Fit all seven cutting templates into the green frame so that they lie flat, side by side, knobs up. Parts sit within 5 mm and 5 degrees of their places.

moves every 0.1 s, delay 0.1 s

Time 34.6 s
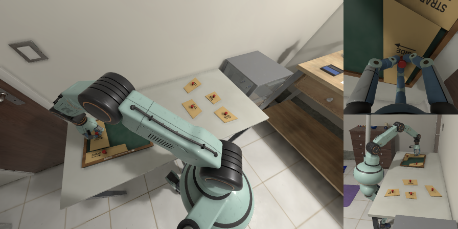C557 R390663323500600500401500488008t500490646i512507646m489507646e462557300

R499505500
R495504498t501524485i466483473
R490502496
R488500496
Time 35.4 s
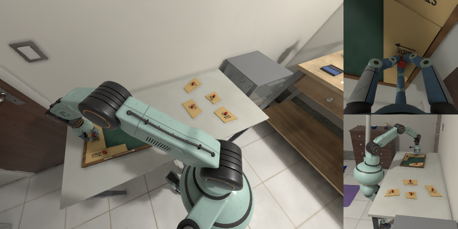C557 R384664321500600500401500488008t500490646i512507646m489507646e459563299

R499501500
hold
hold
hold
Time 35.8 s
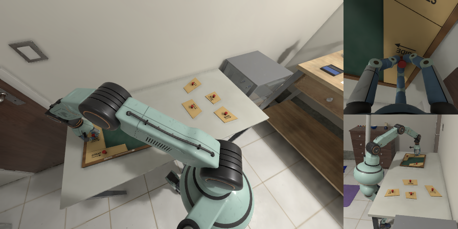C557 R384665321500600500401500487008t500490646i512507646m489507646e459563299

Rt500512494i481490489m518491489
R500499500t500499500i499500500m501500500
Rt500498500i502501500m498501500
R500499500t500496500i503502500m497502500
R500498500t500489499i508505499m492505499
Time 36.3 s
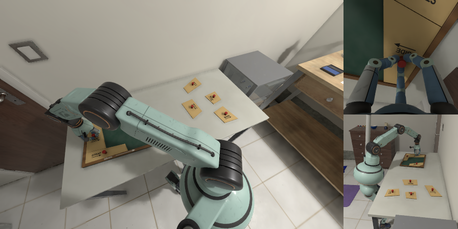C557 R384665321500600500401500488014t500487646i515508647m486508647e459563299

Rt500487500i509505500m491505500
R500496500t500491500i505503500m494503500
R500491500
R500484500
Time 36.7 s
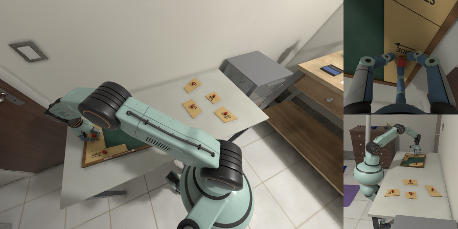C557 R384663321500600500401500488033t500475646i522512647m479512646e459562298

R501479500
R505478502
R512481505499501500500
R528483511499503500500
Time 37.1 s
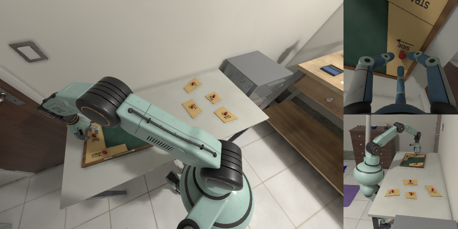C557 R385654321500600500401500488033t500475646i522512647m479512646e463555299

R543484518500504500500
R552488521500504500500
R554493522500504499500
R556497523500505499500
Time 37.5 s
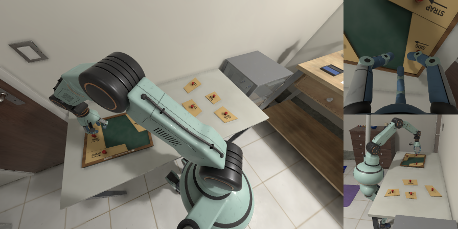C557 R404649329499600500400499493033t500475646i522512647m479512646e476539302

R555500523500505499500
R554500523500504499500
R555500523500504499500
R555500522500505499500
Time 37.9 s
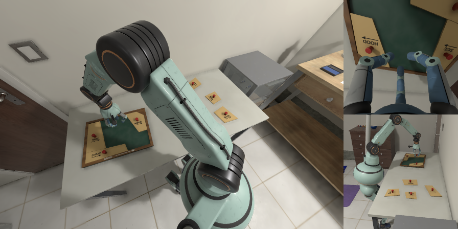C557 R428648339499600500400499500033t500475646i522512647m479512646e489530305

R556500523500505499500
R555500523500505499500
R555500523500505499500
R555500523501504499500
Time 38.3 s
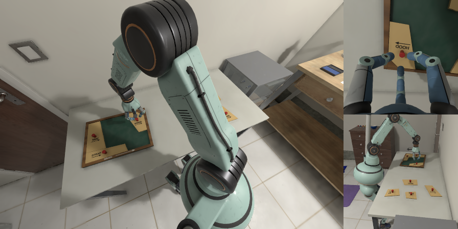C557 R453648349499600499400499508033t500475646i522512647m479512646e501524308

R555500523501504499500
R556500523500505499500
R554500523500505500500
R554500523500504499500
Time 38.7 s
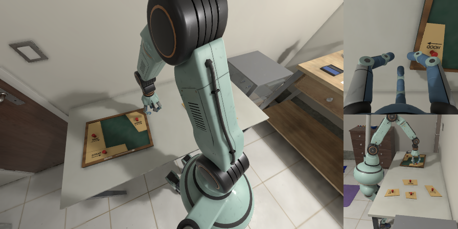C557 R477648358499600499401499515033t500475646i521512647m479512646e510520310

R556500523500504499500
R557500523501505499500
R556500523501505499500
R555500523500505499500
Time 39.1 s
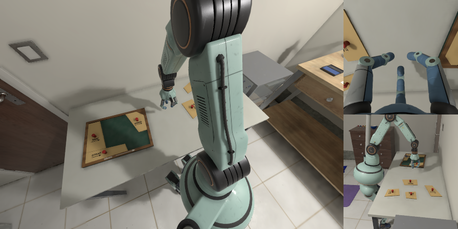C557 R505648369499600500403499522033t500475646i521512647m479512646e519520314

R555500524500505499500
R555500523500504499500
R557500523500504499500
R556500524501505499500
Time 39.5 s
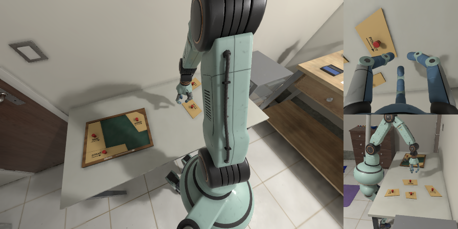C557 R526648378499600499404499528033t500475646i521512647m479512646e528522320

R555501523501505499500
R556500523500505499500
R555500522500505499500
R555501523500504499500
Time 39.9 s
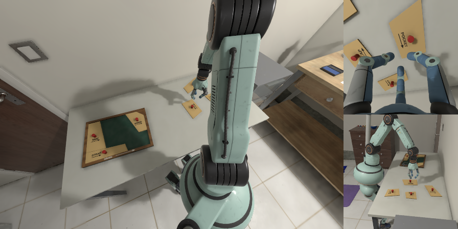C557 R550648388499600499406499535033t500475646i521512647m479512646e538526327

R555503523500504499500
R552507521501504499500
R547510519501504499500
R536513515500503499500
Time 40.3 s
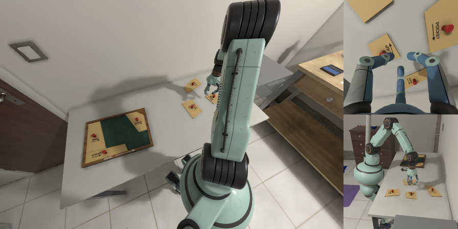C557 R573650397499600500409499541033t500475646i521512647m479512646e550534335

R527515511500503499500
R515513506
R506509503
hold
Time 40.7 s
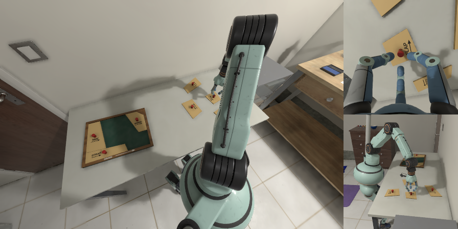C557 R584656401500600499410500544033t500475646i521512647m479512646e555540340

R500502500
hold
hold
R499503500
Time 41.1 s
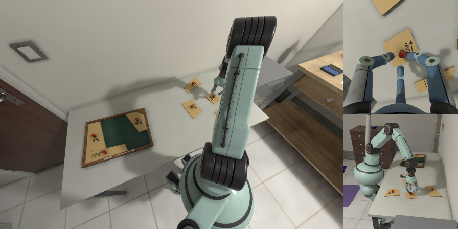C557 R584657401500600500410500544033t500475646i521512647m479512646e555540340

R498507500
R498512500
R499515500
R499515499
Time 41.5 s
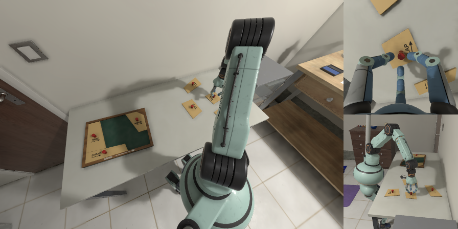C557 R583661401500600500410500544033t500475646i521512647m479512646e555542342

R499514500
R500510500
R500505500t500504500i495497500m504498500
R500502500
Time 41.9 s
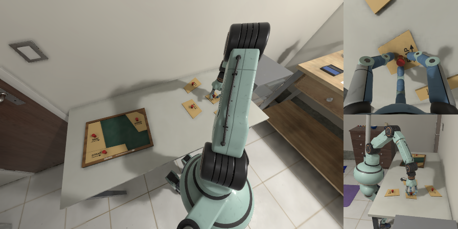C557 R583666401500600500410500544033t500475646i521512647m479512646e556545343

Rm504498500
Rt500504501i495497500m504498500
Ri495497500m504498500
Rt500504500i495497500m504498500
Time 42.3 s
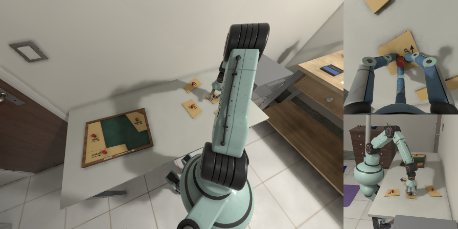C557 R583666401500600500410500544021t500480647i516509647m484509647e556545343

Rt500506500i495497500m504497500
Rt500506500i495497500m504497500
Rt500503500i495497500m504497500
Rt500509495i487493492m512493493
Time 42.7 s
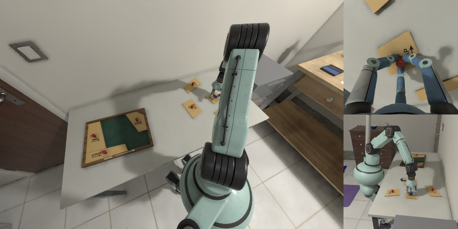C557 R583666401500600500410500544013t500485648i511507648m487508647e556545343

Rt500519488i475486481m524486482
Rt500527482i468481470m532482472
R500499500t500526483i469482472m531483474
R500494500t500525484
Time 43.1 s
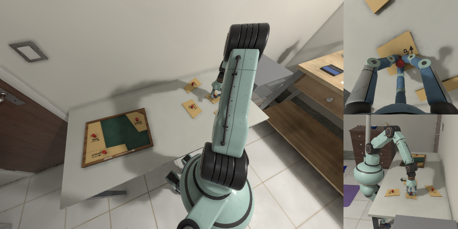C557 R583666401500600500410500544009t500487646i509506646m489507646e556545343

R500488500
R497484499501499500500
R492481497500498500500
R477476492500495500500
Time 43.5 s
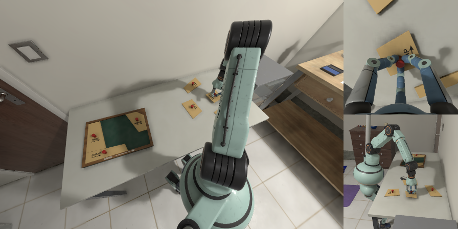C557 R582661401500600500410500543008t500487646i509506646m489507646e554540340

R462474488500491500500
R452480484500489500500
R447488483499488500500
R444494482499487501500
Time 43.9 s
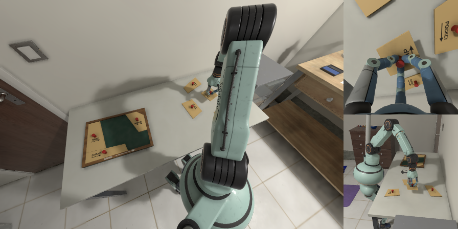C557 R565651395500600501405500530008t500487646i509506646m489507646e542530332

R445499482500487501500
R444500481500486500500
R445500482499486500500
R444500482499487501500
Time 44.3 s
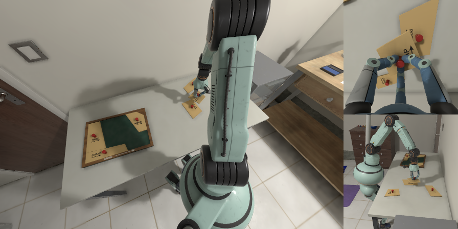C557 R538650387501600500400501507008t500487646i509506646m489507646e531525326

R444500482500487501500
R443500482500487501500
R444500482500487501500
R445500482500487501500
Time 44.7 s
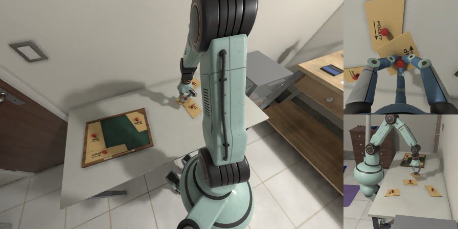C557 R516650380500600500400500490008t500487646i509506646m489507646e521523320

R445500481499487500500
R444500482499487500500
R445500482500487501500
R445500482500486501500
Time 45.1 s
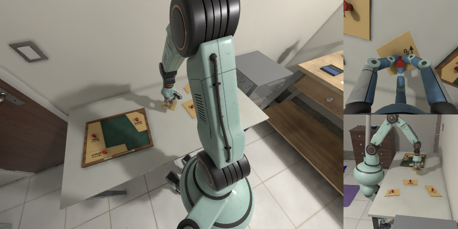C557 R492650372501600500404501471008t500487646i509506646m489507646e512524317

R444499482500487501500
R444500482499487501500
R445500482499487501500
R445500482500487501500
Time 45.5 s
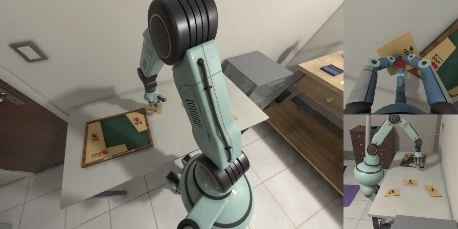C557 R467650364501600500412500452008t500487646i509506646m489507646e502526314

R444500481500487501500
R443500481500487501500
R444500482500487500500
R444500482500486500500
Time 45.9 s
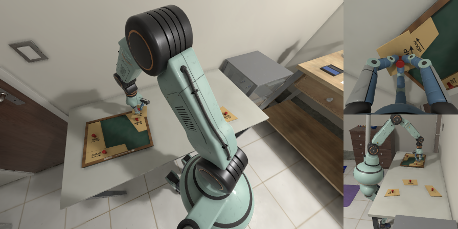C557 R443650356501600500424501435008t500487646i509506646m489507646e491532312

R445500482500486501500
R445500482500487501500
R445502482500487501500i470481472
R449507483500488501500
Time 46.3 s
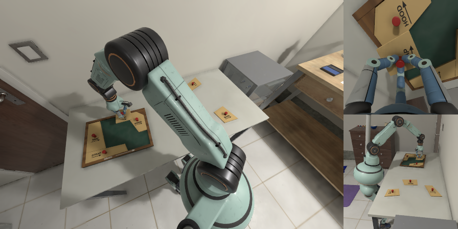C557 R418650348501600500438501421008t500487646i509506646m489507646e478541310

R453511484500489501500
R464515488500492501500
R475517492500494501500
R486514496
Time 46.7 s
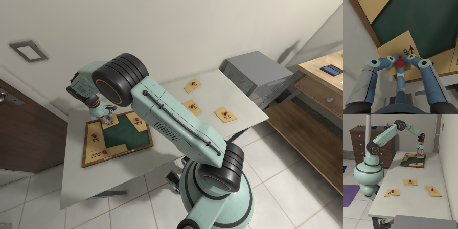C557 R400656342501600500451501413008t500487646i509506646m489507646e468554308

R494510498500498501500
hold
hold
hold
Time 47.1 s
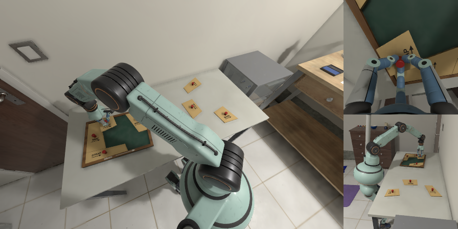C557 R397659341500600500453500412008t500487646i509505646m489507646e467556308

R501504500499500499500
R502508500498500499500
R501509500
R500507500
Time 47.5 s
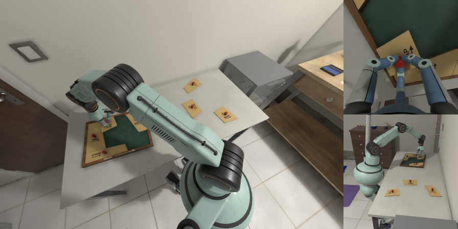C557 R398662341501600499453499412008t500487646i509505646m489507646e466557309

R500506500
R500505500
R498503501
R497502501
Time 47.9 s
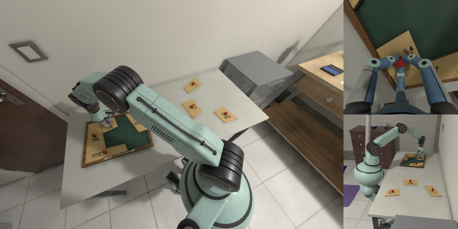C557 R398664341501600499453499412008t500487646i509505646m489507646e466559309

R498502501
Rt500519489i476485481m524486482
Rt500507497i491494495m509495495
R500499500t500499500i501500500m499500500
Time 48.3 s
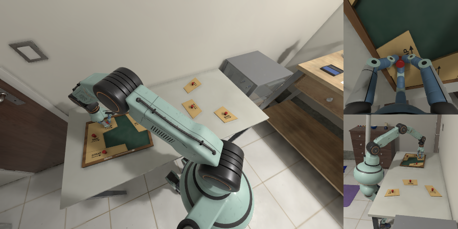C557 R397665342501600499453499412011t500485646i511506647m488507646e465560309

Rt500497500i502501500m497501500
R499499500t500495500i504502500m496502500
R500498500t500490500i511507499m491505500
R500498500i511507499
R500495500t500496500i507504500m495503500
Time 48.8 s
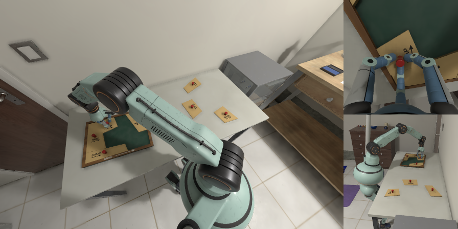C557 R397664342501600499453499412032t500475647i521512646m479512646e465559309

R500491500
R500484500
R501479501
R506479503
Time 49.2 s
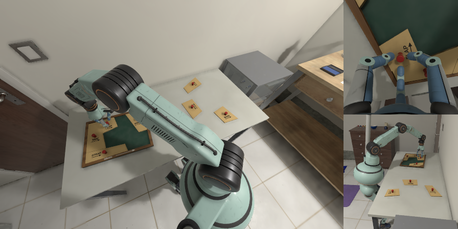C557 R397658342501600499453499412033t500476646i522513647m479512646e467556309

R513480508500501500500
R529482520500503500500
R545484530500504499500
R554489535500504499500
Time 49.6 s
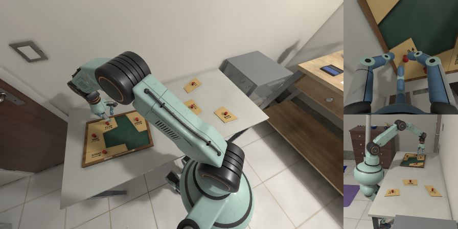C557 R409649350501600499450499413033t500476646i522513647m479512646e475546311

R557495536500504500500
R559498538500504500500
R557499537500504499500
R558500538500504499500
